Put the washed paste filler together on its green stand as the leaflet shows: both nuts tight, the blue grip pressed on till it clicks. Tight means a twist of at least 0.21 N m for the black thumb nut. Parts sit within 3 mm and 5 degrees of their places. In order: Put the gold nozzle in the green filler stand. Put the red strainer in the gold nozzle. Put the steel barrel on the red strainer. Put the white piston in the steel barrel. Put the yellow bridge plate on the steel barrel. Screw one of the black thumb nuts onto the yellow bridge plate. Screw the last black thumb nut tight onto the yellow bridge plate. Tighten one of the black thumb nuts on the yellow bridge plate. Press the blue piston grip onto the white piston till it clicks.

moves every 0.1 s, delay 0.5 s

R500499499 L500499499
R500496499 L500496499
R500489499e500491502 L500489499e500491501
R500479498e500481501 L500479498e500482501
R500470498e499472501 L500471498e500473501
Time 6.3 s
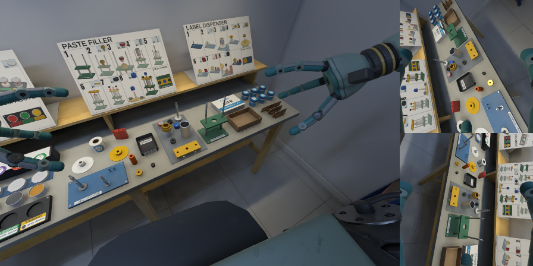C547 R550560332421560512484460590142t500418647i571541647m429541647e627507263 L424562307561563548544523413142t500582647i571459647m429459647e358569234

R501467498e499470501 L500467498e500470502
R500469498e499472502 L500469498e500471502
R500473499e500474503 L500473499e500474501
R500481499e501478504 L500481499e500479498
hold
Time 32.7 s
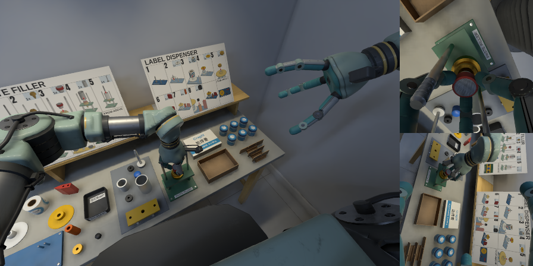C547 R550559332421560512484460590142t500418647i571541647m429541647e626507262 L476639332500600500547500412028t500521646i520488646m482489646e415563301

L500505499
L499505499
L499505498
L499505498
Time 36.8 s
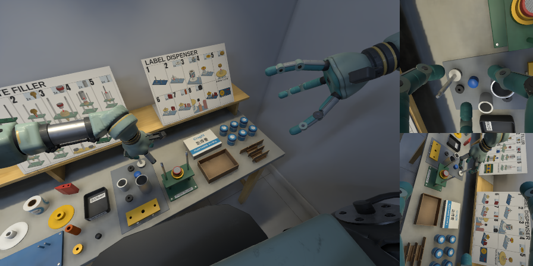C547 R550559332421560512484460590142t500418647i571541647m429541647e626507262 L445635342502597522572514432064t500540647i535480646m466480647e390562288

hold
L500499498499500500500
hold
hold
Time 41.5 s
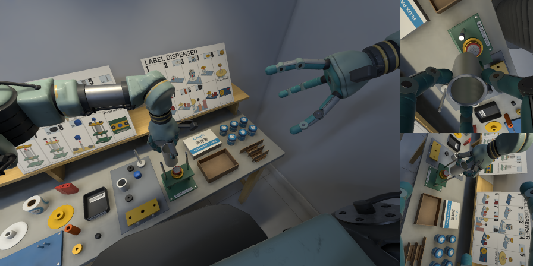C547 R550559331421560512484460590142t500418647i571541647m429541647e626507261 L473616335499600500549501413044t500531646i525486645m474485646e412547301

hold
hold
hold
L499499498
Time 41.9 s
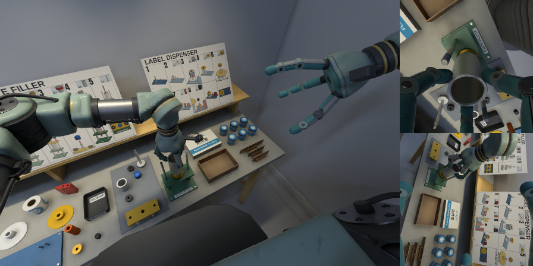C547 R550559331421560512484460590142t500418647i571541647m429541647e626507261 L476626332500600500547500412044t500531646i525486646m474486646e414553301

L499501498
L499503498
L499504498
L499504499
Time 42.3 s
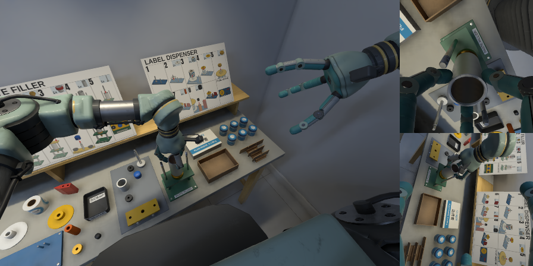C547 R550559331421560512484460590142t500418647i571541647m429541647e626507261 L476626332500600500547500412044t500531646i525486646m474486646e414554302

L500505499
L500505499i482512491
L500504498
L499502498
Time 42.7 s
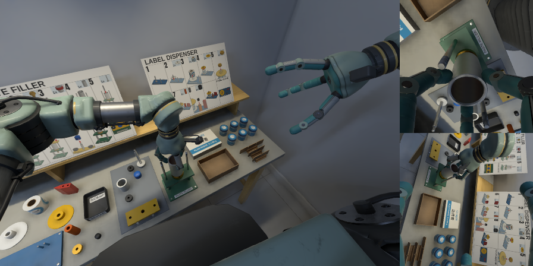C547 R550559331421560512484460590142t500418647i571541647m429541647e626507261 L476627332500600500547500412044t500531646i525486646m474486646e414554302

L499497498
hold
hold
hold
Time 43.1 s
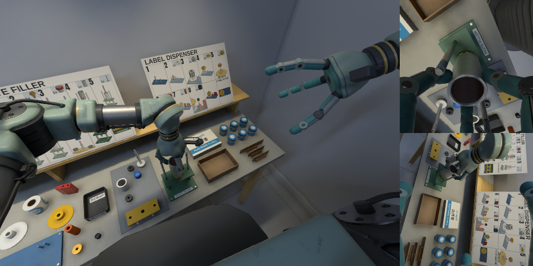C547 R550559331421560512484460590142t500418647i571541647m429541647e626507261 L477630332500600500547500412044t500531646i525486646m474486646e414556302

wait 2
L499499499t500489496i487508494m514509494
Lt500497499i496503499m504503499
Lt500501500i501500500m499500500
Lt500502500i502499500m498499500
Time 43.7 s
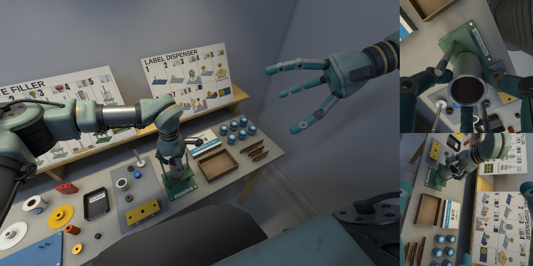C547 R550559331421560512484460590142t500418647i571541647m429541647e626507262 L476630332500600500547500412044t500531646i525486646m474486646e414556302

Lt500503500i503498500m497498500
Lt500504500i504497500m496498500
Lt500504500i505496500m496497500
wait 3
L500496498
L500485498
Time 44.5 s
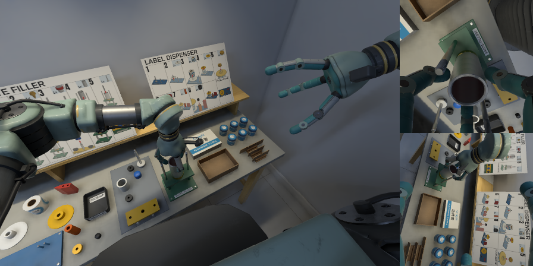C547 R550559332421560512484460590142t500418647i571541647m429541647e626507262 L476630333500600500547500412053t500536646i529484646m470484646e414556302

L499474499503501500500i501500501
L496468500509501500500
L493470500516500499500t500496500i497502500m504502500
L488474503520500499500t500489500i490506500m510505500
L483478506522500499500t500489501i489506500
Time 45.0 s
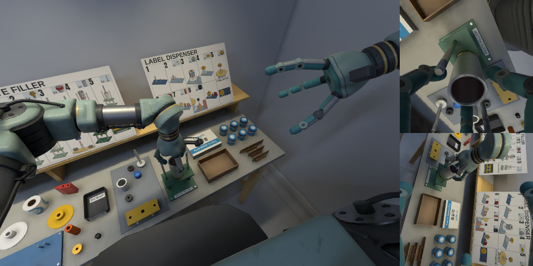C547 R550559332421560512484460590142t500418647i571541647m429541647e626507262 L476630332500600500547500412059t500538646i532481646m467482646e414556302

L479483509522500499500t500489500i490506500m510505500
L475488511522500499500t500498499i496502499m503502499
L472493513522500499500t500491497i489506496m511506496
L469498515522500499500t500499500i498501500m501500500
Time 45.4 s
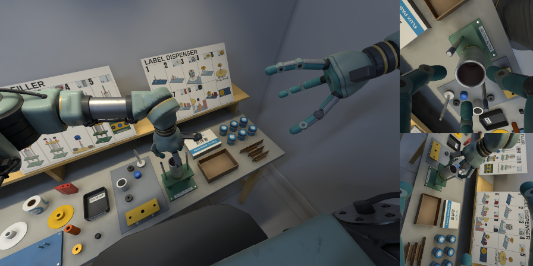C547 R550559331421560512484460590142t500418647i571541647m429541647e626507261 L475620333500599512547511412056t500536646i532482647m469482646e411550300

L464502517522500499500t500493498i492505497m508504497
L459507519520500499500t500500502i502499502m498499503
L454512522512500499500t500497499i495503498m504503499
L451516524502500500500t500492497i489506495m510507495
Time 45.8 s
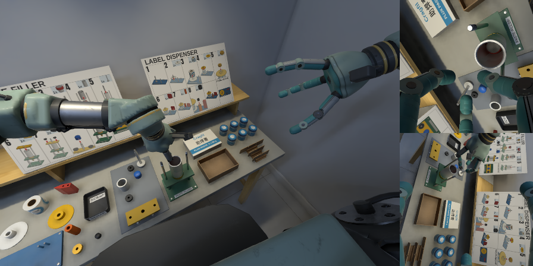C547 R550559332421560512484460590142t500418647i571541647m429541647e626507262 L468614338501593537547532418034t500525646i521488646m479488646e403546296

L454519523491500501500t500501501i503498501m498499501e482512486
L459519520484500501500
L466519516480500501500t500506503i509495504
L471518514478500500500
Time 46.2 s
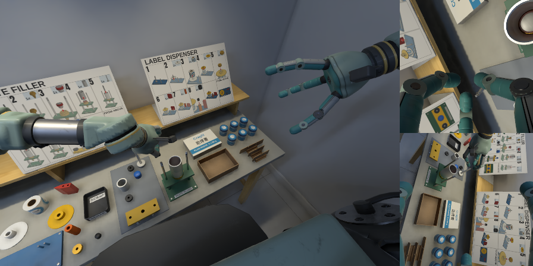C547 R550559332421560512484460590142t500418647i571541647m429541647e626507262 L456615345503581559548551428023t500520646i516491645m483490645e391549289

L476518511478500500500
L479518509478500500500
L481520506478500501500
L483522504478500501500
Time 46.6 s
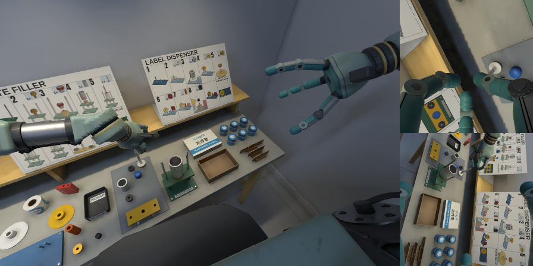C547 R550559332421560512484460590142t500418647i571541647m429541647e626507262 L441623353502586550547544423023t500520646i517490645m483490646e384554283

L488521503480500501500
L493519501483500501500
L497512499489500501500
hold
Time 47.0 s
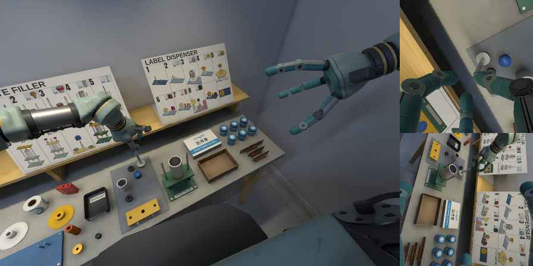C547 R550559332421560512484460590142t500418647i571541647m429541647e626507262 L432630357501597526547522415027t500522647i519489646m481489646e388554287

hold
hold
hold
L499507499
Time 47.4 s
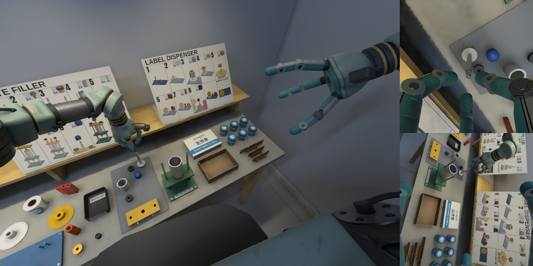C547 R550559332421560512484460590142t500418647i571541647m429541647e626507262 L428638357500600502547502412027t500522647i519489646m481489646e398557294

L500515499
L500523498
L500523498t500496500i497502500m503502500
L499520498t500497499i497502499m503502499
